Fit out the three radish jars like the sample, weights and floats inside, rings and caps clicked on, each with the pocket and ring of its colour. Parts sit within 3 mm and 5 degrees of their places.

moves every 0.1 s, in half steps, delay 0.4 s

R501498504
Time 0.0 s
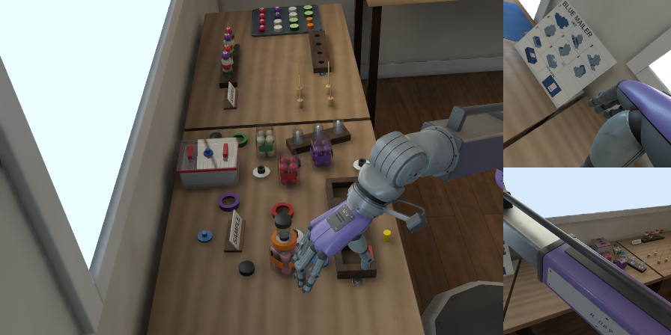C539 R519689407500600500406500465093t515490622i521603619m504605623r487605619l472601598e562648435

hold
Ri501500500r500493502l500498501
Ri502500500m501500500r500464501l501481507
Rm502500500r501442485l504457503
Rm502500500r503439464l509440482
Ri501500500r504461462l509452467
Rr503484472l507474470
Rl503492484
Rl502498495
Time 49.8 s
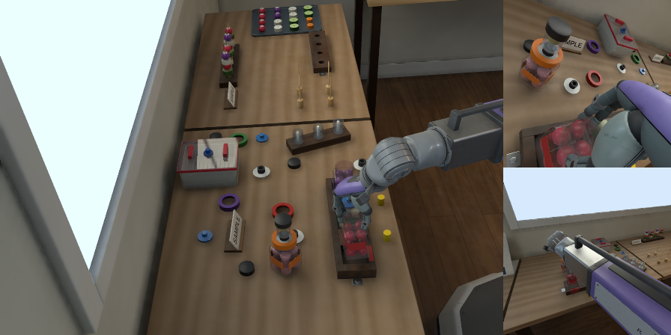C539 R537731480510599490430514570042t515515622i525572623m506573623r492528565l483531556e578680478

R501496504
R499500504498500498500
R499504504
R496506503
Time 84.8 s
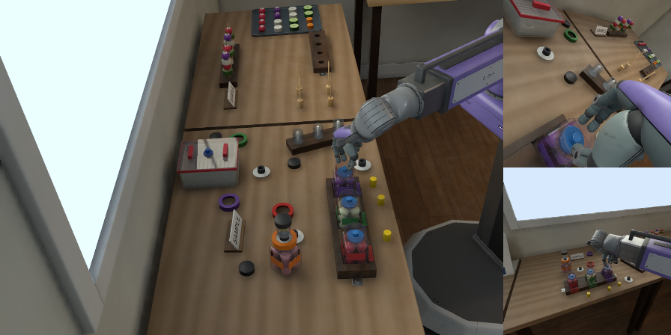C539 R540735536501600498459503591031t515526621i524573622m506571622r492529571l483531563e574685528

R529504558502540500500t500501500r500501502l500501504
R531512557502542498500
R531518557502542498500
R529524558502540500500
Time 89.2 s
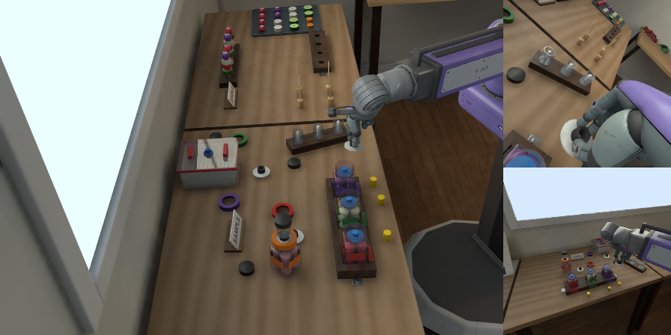C539 R547728550501600494494506600014t516534621i523563623m506562622r492529564l483531557e573680540

R481510467494474499500
R491518483496486501500
R497518496
Rt500509497i499494499m500495498
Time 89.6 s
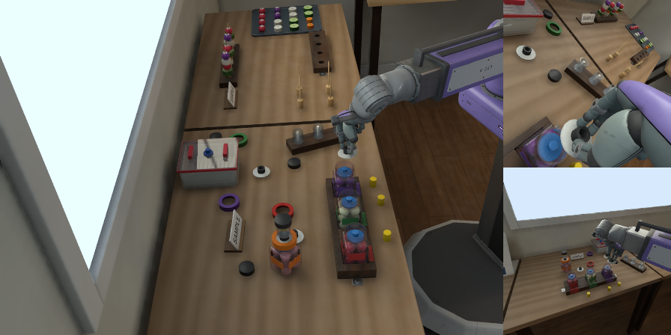C539 R542726540504599491468510594014t516534621i523563623m506561622r492529564l483531556e573677534

hold
hold
R503500504
R503504504500500502500
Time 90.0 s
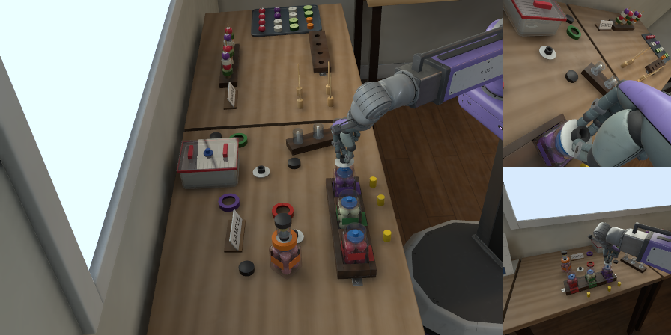C539 R540730536505599489459512591014t516534621i523563623m506562622r492529564l483531556e572679532

R505508503501500504500
R505510503
R502508502500500502500
R499504504502500502500
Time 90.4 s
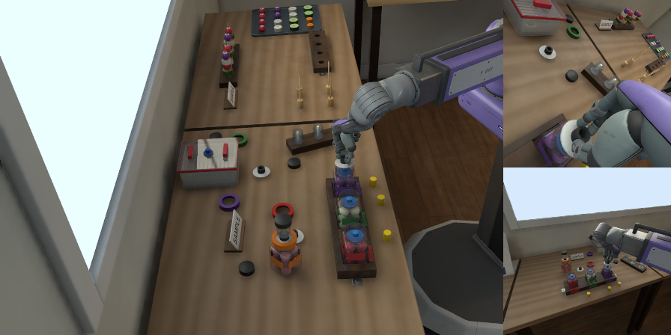C539 R540730536505599489460512591014t516533622i523563623m506562622r492529564l483531556e573679532

R497502507
R499502504507500503500
R502504500511500504500
R503504495513500506500
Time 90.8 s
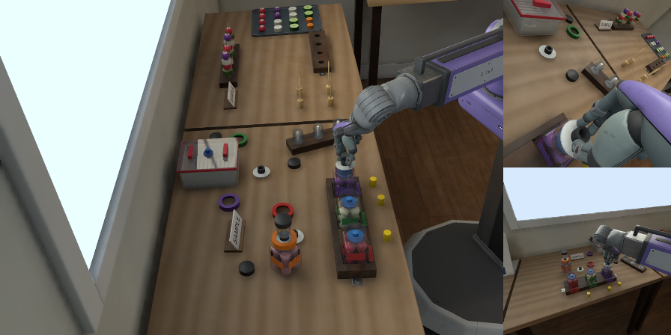C539 R540732536503599490459510591014t516533622i523563623m506562622r492529564l483531556e574681532

R503506495514500508500
hold
R502502500
R500502502500500500500
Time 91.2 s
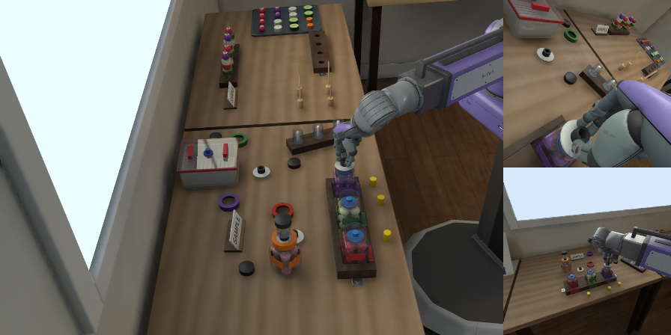C539 R540733536501600495459504591014t516533622i523563623m506561622r492529564l483531556e574683530

Rt500512496i499493498m500495498
Rt500514496i499492498m500494498
Rt500509497i500495499m500496499r500500499
R500500502t500502500i500499500m500499500r500500499
Rt500499500i500501500m500501500r499500500
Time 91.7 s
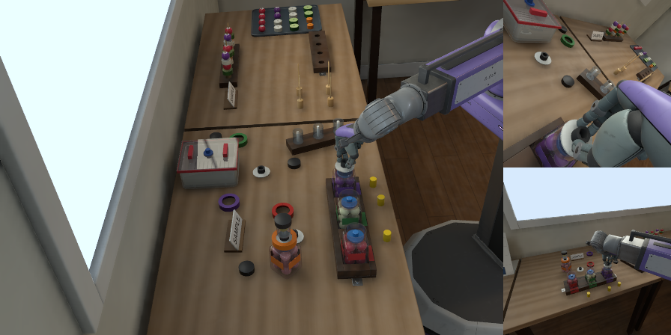C539 R540733536498600501459498591014t516533622i523563623m506561622r492529564l483531556e576685527

R501500504t500499500r499500500
Rt500499499i500501500m500501499r500500499
R500498502t500499500i500501500m500501500r500500499
Rt500496500i499504500m500504500
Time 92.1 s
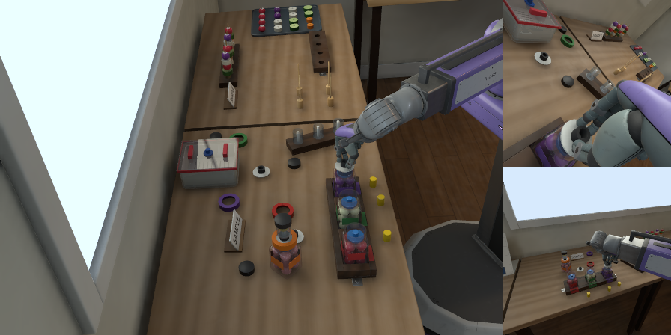C539 R540733536498600501459498591015t515532622i524564623m506562623r492529564l483531556e576685527

R500496502t500493500i500507500m500508500r500500503l500500505
R501494504t500492500i500508500m500509500r500499506
R501490504r500502509l500501509
R500484502i500502500m500503501l500500505
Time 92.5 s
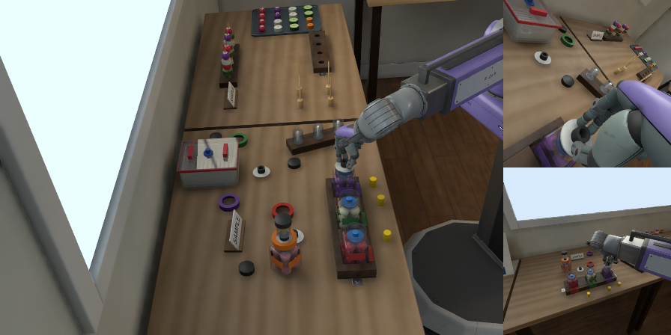C539 R540733536498600501459499591018t515531622i524565623m506563622r492529565l483531557e576685527

R498474502r500501504l500500506
R493470505r499501503l500500504
R477472517r499501503
R454482527l500501502
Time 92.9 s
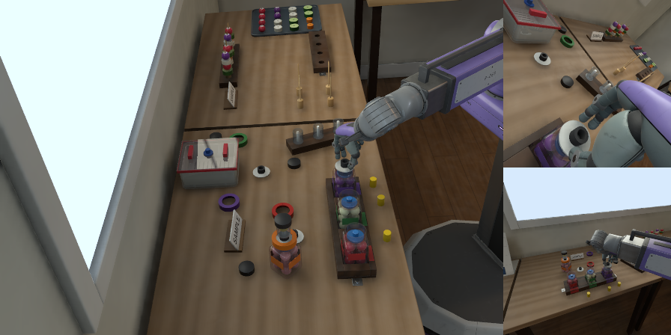C539 R540732536498600500459499591035t515523622i523573623m506572622r492529572l483531564e576684527

R430498540r500501501l500501502
R414514549500500498500l500501502
R407526554l500501502
R405534555
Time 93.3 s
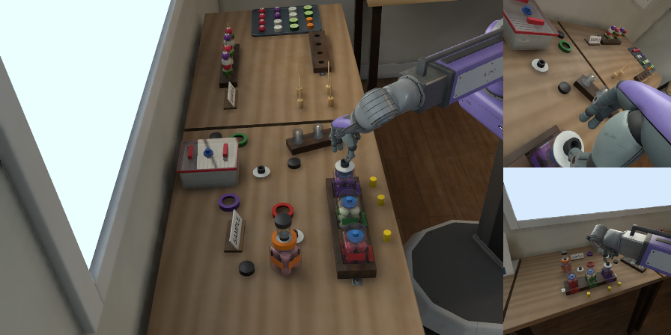C539 R537727538498600501459499591036t515522622i523573623m506573623r491531577l482531568e574680528

R407538554
R406542554500500500500
R408546552
R410550552
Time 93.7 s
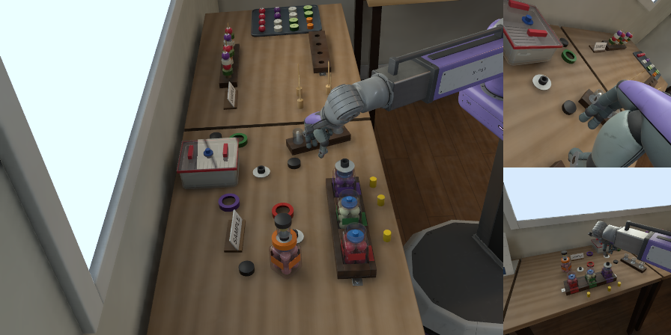C539 R520730547500600500459500591036t515522622i523573623m506573623r491532578l482532570e559681534

R414552551
R421554547
R434552537
R452548527500500500500
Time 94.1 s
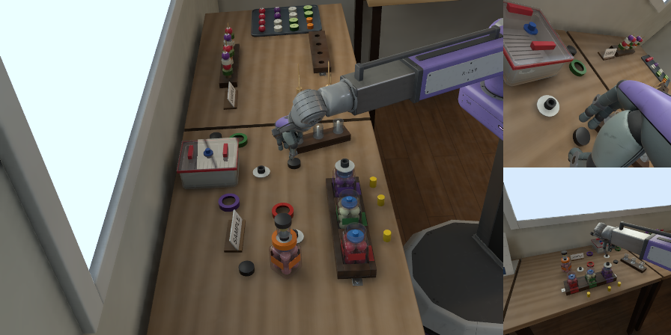C539 R501739557500600500459500591036t515522622i523573623m506573623r491532578l482532570e541688542

R476538515
R493528507
R500514502
hold
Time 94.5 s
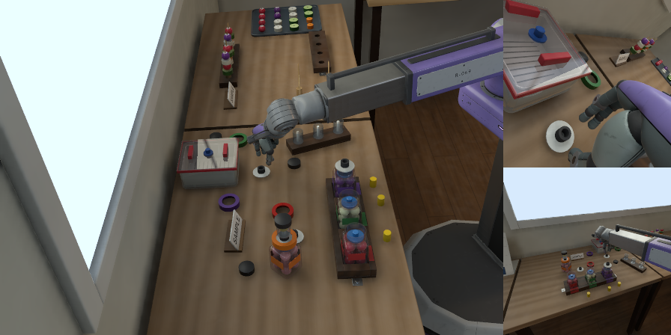C539 R486750566500600500459500591036t515522622i523573623m506573623r491532578l482532570e526697549

hold
hold
hold
hold
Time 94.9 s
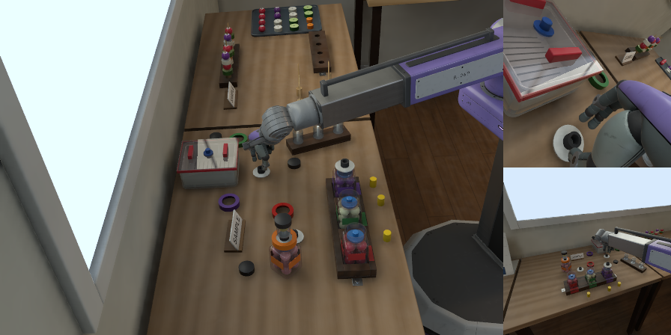C539 R484755567501600500459500591036t515522622i523573623m506573623r491532578l482532570e522703551

R504498499
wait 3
R500512500t500502500i500497500m500497500
R498526500t500506500i500494500m500493500
R498526500t500509500i500491500m500490500
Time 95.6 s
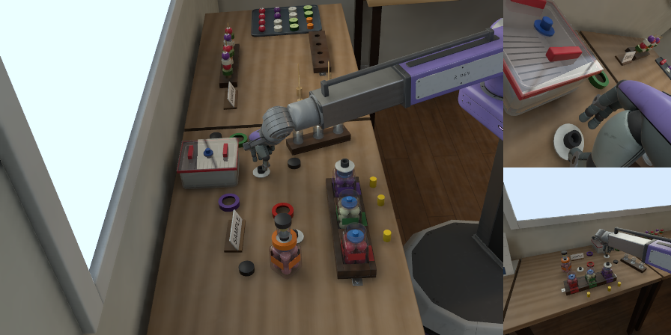C539 R484755567500600500459500591036t515522622i523573623m506573623r491532578l482532570e523703550

R500514500t500511500i500489499m500489499
R502504500t500510500i500494499m500494499
Rt500500501i500495499m500497500
Rt500502499i500499500m500498499
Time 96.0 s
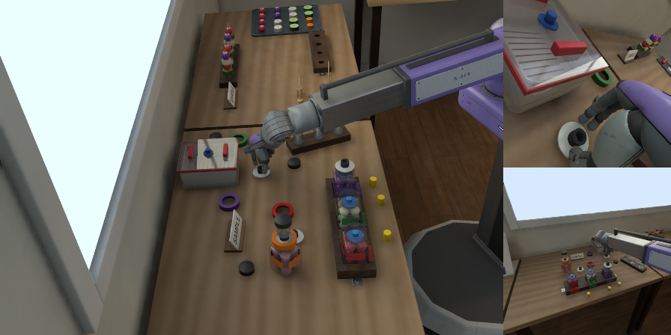C539 R484759567501600500459500591028t515526622i523569623m506568623r491532578l482532570e522705550

Rt501509496i499496499m500494498r500499497l501500498
Rt502517493i499494498m500492496r500499496l501499496
Rr500499496l502499496
Rt501516494i499492498m500491496r500499496l502499496
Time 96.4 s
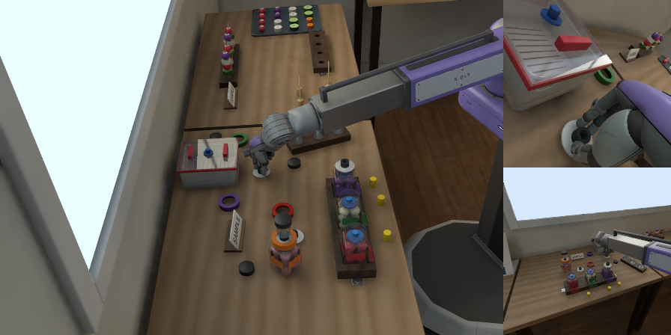C539 R484760566500600500459500591016t515531623i524562623m506562623r491532578l482532570e522707550

Rr500499496l502500496
Rr500499496l501499496
R502492502m499491497r500499496l501499496
R502480502500498500500r500499496l500499496
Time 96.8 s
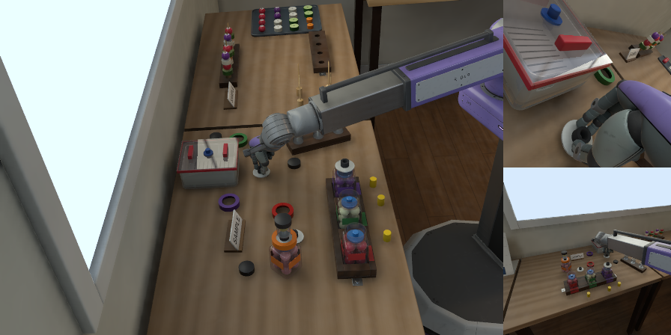C539 R484760566500600500459500591014t516533621i524562622m506562623r491531575l483531566e522707550

R511466492500496500500
R526454475498494500500r500499496l500501498
R544446455498490500500
R562440439496484499500r500500496l500501499
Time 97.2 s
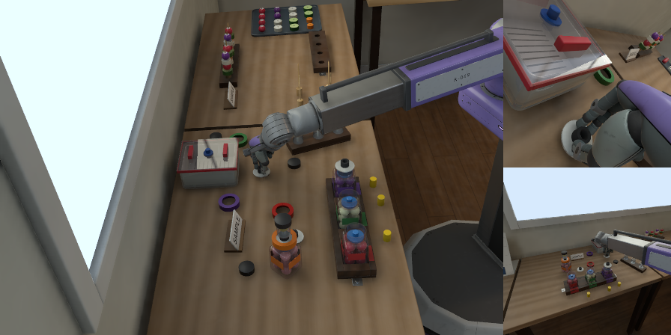C539 R484759566500600500459500591014t515533621i524561622m506562623r492529571l484530561e522707550

R572442427495482497500
R575444423495480497500
R575450423495480497500r500500497
R577452422495480497500
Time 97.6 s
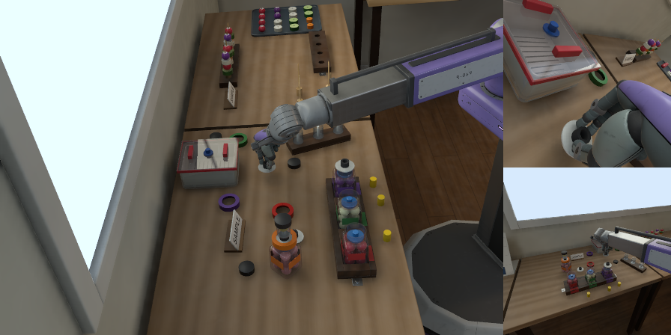C539 R490750560500600499454501589014t515533621i524561622m506562623r492528567l483531558e528699547

R578456420495480497500
R578456420495480497500
R578460420495480495500
R578462418495480495500
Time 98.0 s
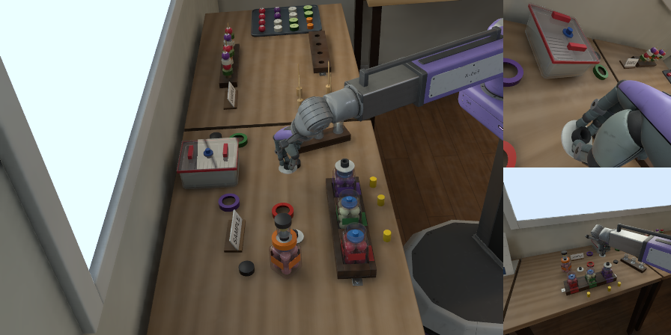C539 R505739544502600497442504581014t515533621i524561622m506562623r492529565l483531557e544689537

R578468420497480494500
R576470420497480494500
R570482428495482495500
R554494443495484497500
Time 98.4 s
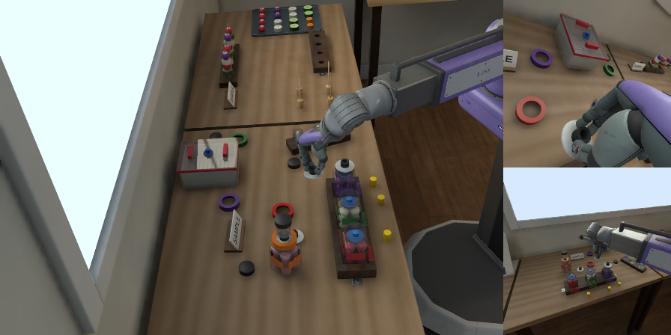C539 R521731527505600495431507572014t515533621i524561622m506562623r492529565l483531557e559681527

R538508462
R517520483500496498500
R505520495
hold
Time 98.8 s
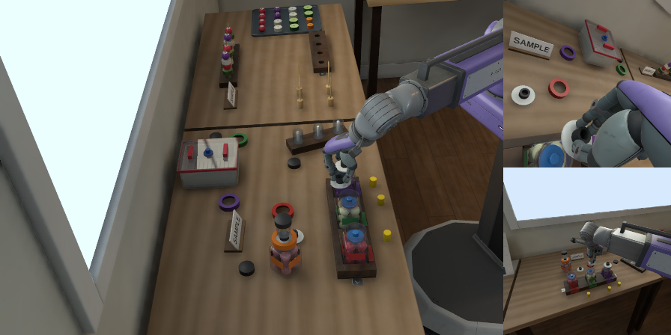C539 R536726511508599493423511562014t515533621i524561622m506562623r492529565l483531557e573676517

hold
R501498504498500500500
hold
hold
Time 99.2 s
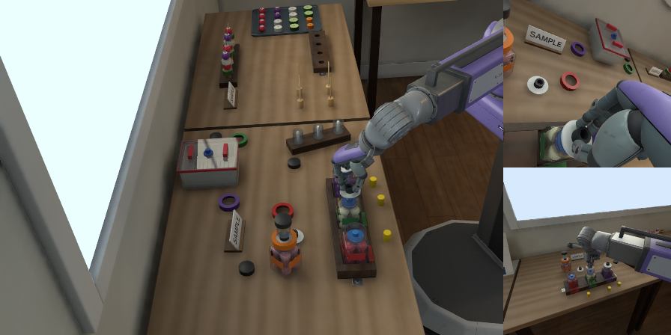C539 R539730507510599494421511560014t515533621i524561622m506562623r492529565l483531557e577679514

hold
hold
hold
R499500504
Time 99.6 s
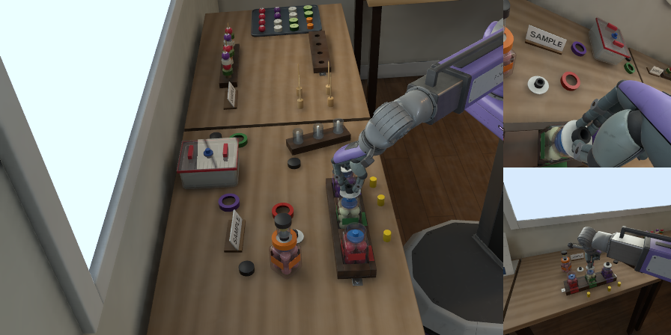C539 R539730507509599493421512560014t515533621i524561622m506562623r492529565l483531557e577679514

hold
hold
Rt502515495m500490496
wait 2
R500502502504500501500
R502506502507500503500
R502510502507500503500
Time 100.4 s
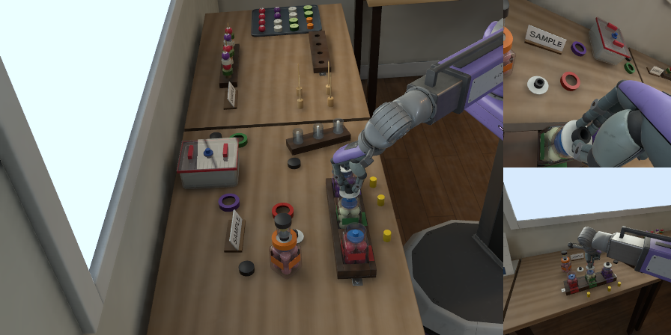C539 R539730507509599493421512560014t515533622i524561622m506562623r492529565l483531557e577679515

R501508504504500501500
R499504504
R497502505
R499502504503500504500
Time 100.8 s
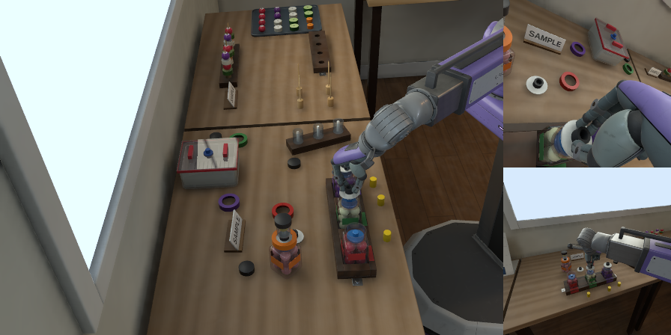C539 R539731507509600495421510560014t516532622i524561622m507561623r492529565l483531557e577680513

R502504502506500509500
R506504499509498513500
R506504499509498513500
R504504499508500511500
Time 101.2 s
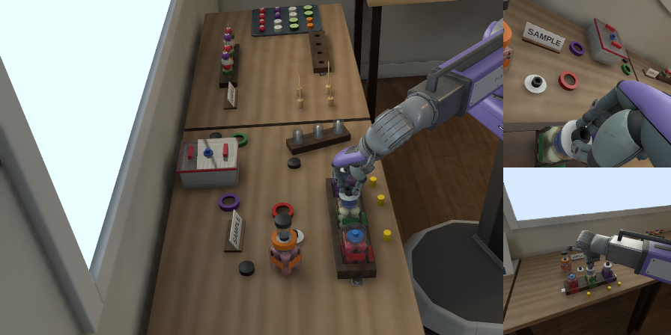C539 R539732508508600497421508560014t516532622i524561622m507561623r492529565l483531557e577682513

hold
hold
hold
R501500504t500509497i499496499m500495498r500500499
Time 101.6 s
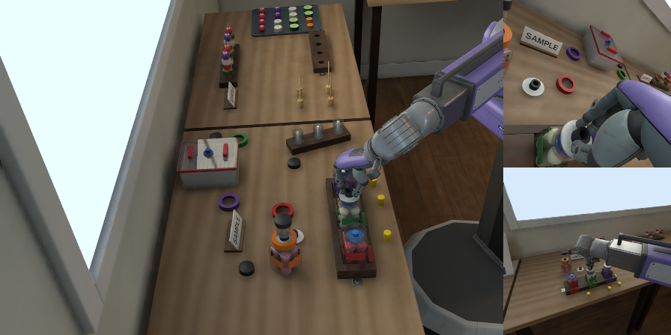C539 R539733508501600503420499560014t516532622i524561622m507561623r492529565l483531557e581684511

Rt500501500i500499500m500499500r500500499
Rt500499500i500501500m500501500r499500500l500500499
Rr499500500l500500499
Rt500499500i500501500m500501500r500500499l500500501
R500498502i500501500m500501500r501500500l500500501
R500496502t500496500i500505500m500505500
R500494502t500492499i500509500m500510499r500500503l500501504
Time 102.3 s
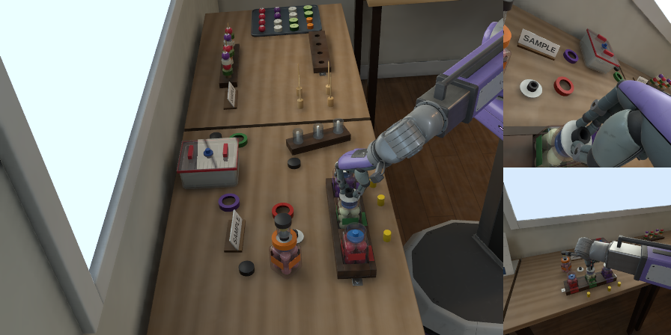C539 R539733508498600505420496560016t516531622i524562623m507562623r492529565l483531556e582685510

R498490502t500492500i500509501r499502509l500500505
R498486502i500506500m500506500l500500509
R498476502t499498500i500502500r499502508l500501507
R496466503r500501505l500501507
